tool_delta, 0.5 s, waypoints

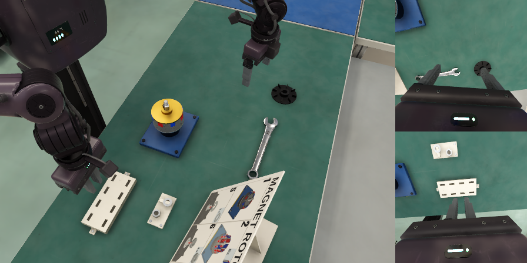R -246 660 316, 0 100 0, -38 0 -92, 15. L 161 652 663, -1 100 0, 62 0 79, 98. Base. Camera 812, -1 82 57, 100 1 0

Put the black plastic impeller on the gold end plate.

R500500500 L435606595500500474500 B500500500
